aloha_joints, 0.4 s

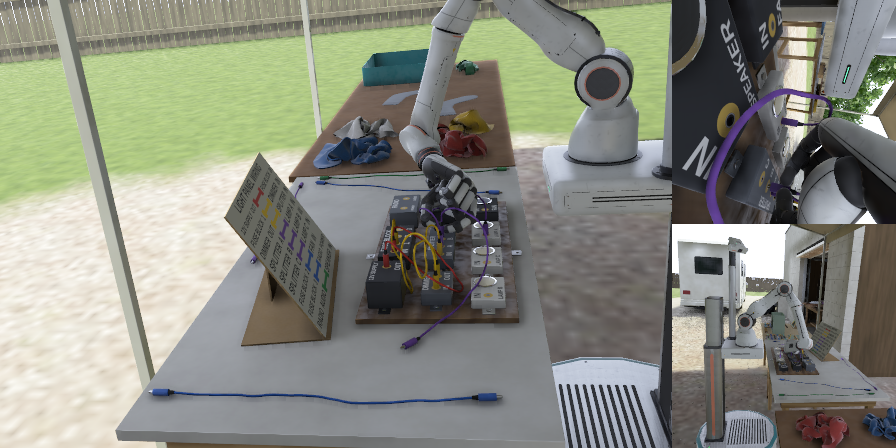R joints 12 41 120 24 90 100, 429 149 59, 28 79 -54, -94 34 0, 0, tips 23 54 155, 26 79 157, 9 64 89, -14 61 79, -31 60 72. Torso joints 586. Base. Camera 318 1668 687, 21 -91 -36, -98 -18 -11
[0.207, 0.723, 2.088, 0.415, 1.577, 1.752, 0.00, 0.023, 0.054, 0.155, 0.026, 0.079, 0.157, 0.009, 0.064, 0.089, -0.014, 0.061, 0.079, -0.031, 0.060, 0.072, 0.586, 0.000, 0.000, 0.000]

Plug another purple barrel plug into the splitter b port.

[0.208, 0.723, 2.087, 0.413, 1.577, 1.752, 0.00, 0.026, 0.058, 0.152, 0.027, 0.075, 0.153, 0.009, 0.062, 0.096, -0.014, 0.059, 0.084, -0.030, 0.058, 0.076, 0.586, 0.000, 0.000, 0.000]
